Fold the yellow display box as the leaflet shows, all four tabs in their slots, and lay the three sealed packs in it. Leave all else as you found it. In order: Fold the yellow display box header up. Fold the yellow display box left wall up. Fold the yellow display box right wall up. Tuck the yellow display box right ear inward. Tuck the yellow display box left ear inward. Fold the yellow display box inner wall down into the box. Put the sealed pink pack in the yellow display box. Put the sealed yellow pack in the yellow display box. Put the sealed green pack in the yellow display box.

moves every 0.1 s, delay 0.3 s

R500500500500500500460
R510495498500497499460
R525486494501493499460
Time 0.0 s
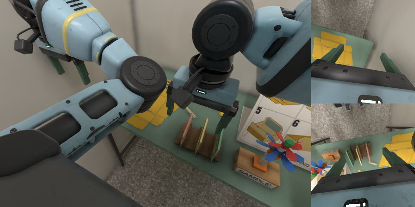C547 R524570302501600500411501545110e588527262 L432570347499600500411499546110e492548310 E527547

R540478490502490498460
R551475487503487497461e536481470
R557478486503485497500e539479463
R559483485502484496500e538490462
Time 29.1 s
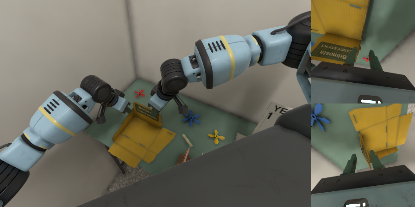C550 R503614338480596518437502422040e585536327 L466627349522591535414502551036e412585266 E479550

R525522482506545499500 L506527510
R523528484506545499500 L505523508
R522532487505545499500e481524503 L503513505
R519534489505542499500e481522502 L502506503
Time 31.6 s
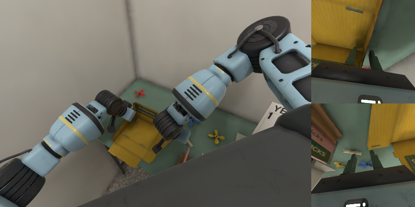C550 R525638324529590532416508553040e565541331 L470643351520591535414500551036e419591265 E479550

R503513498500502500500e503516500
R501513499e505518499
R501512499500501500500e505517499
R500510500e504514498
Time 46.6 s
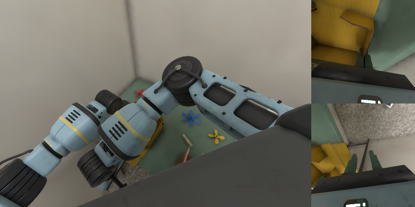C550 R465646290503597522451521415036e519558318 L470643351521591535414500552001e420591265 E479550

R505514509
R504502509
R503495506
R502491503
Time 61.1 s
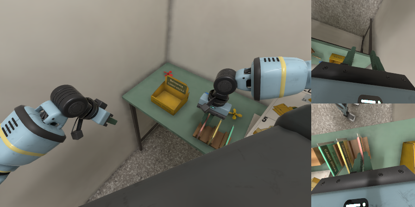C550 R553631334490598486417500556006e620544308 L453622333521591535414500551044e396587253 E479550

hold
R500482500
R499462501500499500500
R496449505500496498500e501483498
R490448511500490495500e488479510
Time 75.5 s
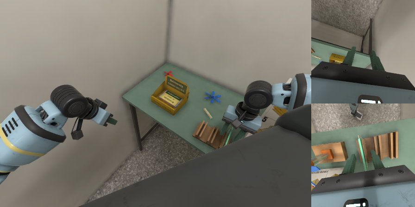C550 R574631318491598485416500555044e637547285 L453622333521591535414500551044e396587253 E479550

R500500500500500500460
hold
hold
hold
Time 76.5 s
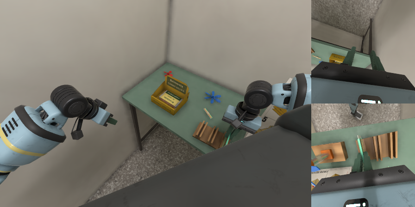C550 R574631318491598485416500555006e637547285 L453622333521591535414500551044e396587253 E479550

R474465527501482492500e475491546
R462486539501474489500e456489567
R456498546502469487500e442488571
R454503547502467486500e434492564
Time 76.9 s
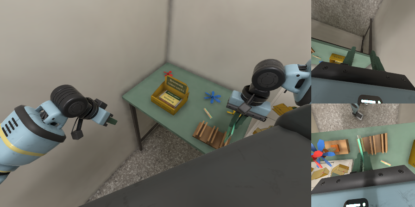C550 R572611321494599486413502549006e637545285 L453622333521591535414500551044e396587254 E479550

R455504547503466486500e431494553
R455504548503466486500e428496543
R454503549503466485500e427497533
R453503549503466485500e427499525
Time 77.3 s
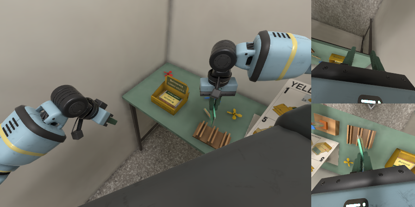C550 R554608339518598490402519508006e613540313 L453622333521591535414500551044e396587253 E479550

R454503549503466486500e431500516
R456504547503468487500e437503509
R464507540503475490500e449506504
R475514530502482493500e462511501
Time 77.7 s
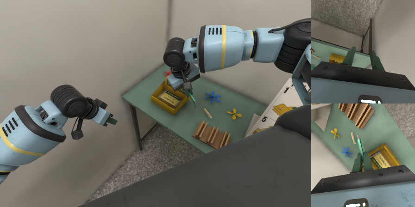C550 R532609363541590511420542457006e574539330 L453622333521591535414500551044e396587253 E479550

R487513518501490496500
R496509507501496499500
R501507502
hold
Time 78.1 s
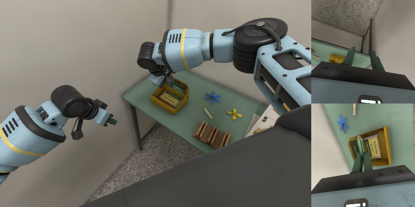C550 R518612377547584527443552436006e558542331 L453622333521591535414500551044e396587253 E479550

hold
hold
R507516507
R513531513
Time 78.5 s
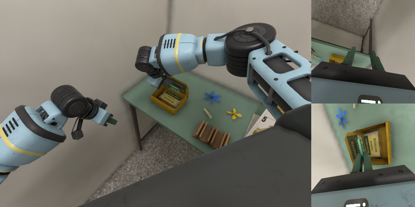C550 R517615379547583529446553435006e556544331 L453622333521591535414500551044e396587254 E479550

R513536512
R508529509500499500500
R503517504
R501506501
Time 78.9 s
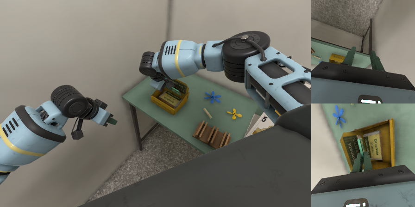C550 R520624383547584529446553435006e556548330 L453622333521591535414500551044e396587253 E479550

R500500500
hold
R500500500500500500538
R501501501498500502500
R502503502495500504500
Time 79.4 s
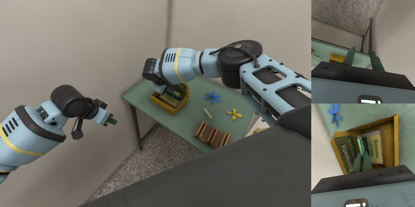C550 R522630384547584529446553434006e555553330 L453622333521591535414500551044e396587254 E479550

R499510498492500507500
R495516493489500509500
R494516492489500509500
R495513494491500508500
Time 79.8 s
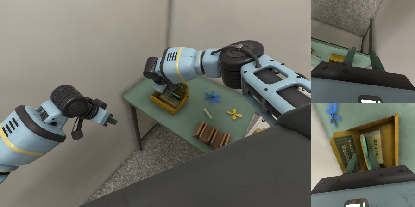C550 R522631385544586526445549433039e556554330 L453622333521591535414500551044e396587254 E479550

R495508493493500506500e500502500
R494499492496500503500e501496501
R493478493498500502500e506486503
R495459492e512476504
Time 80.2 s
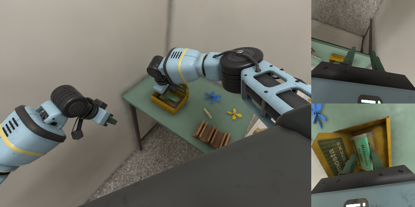C550 R520637382533594513440531426044e557558329 L453622333521591535414500551044e396587254 E479550

R499448482
R503450468
R508458455
R511467447e535477496
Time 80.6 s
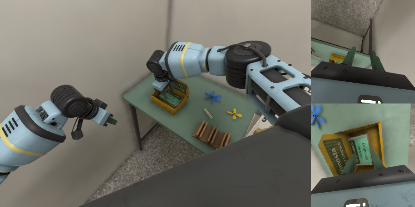C550 R517628378529595509439526425044e560552330 L453622333521591535414500551044e396587253 E479550

R511476451e528482495
R508482462
R504490478
hold
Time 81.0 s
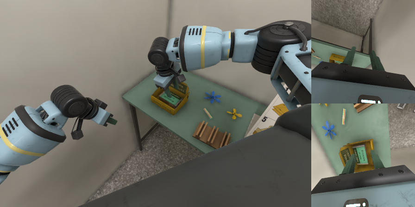C550 R520610360529595509439526425044e575540330 L453622333521591535414500551044e396587253 E479550

hold
R500500500
hold
hold
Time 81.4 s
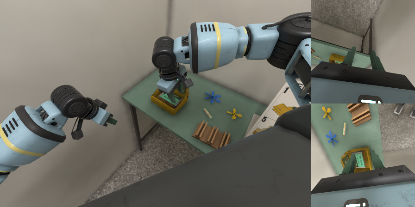C550 R523605350529595509439526425044e580537329 L453622333521591535414500551044e396587254 E479550

hold
hold
hold
hold
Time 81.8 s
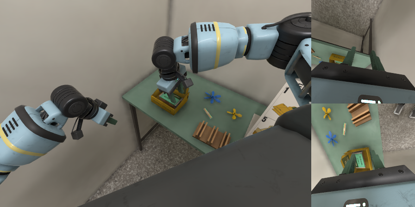C550 R523605350530595509439526425044e580537329 L453622333521591535414500551044e396587254 E479550

hold
hold
hold
hold
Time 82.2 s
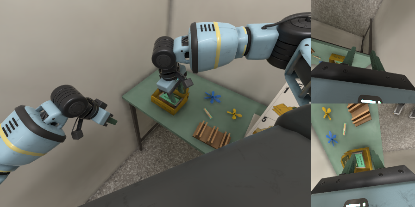C550 R523605350530595509439526425044e580537329 L453622333521591535414500551044e396587254 E479550

done
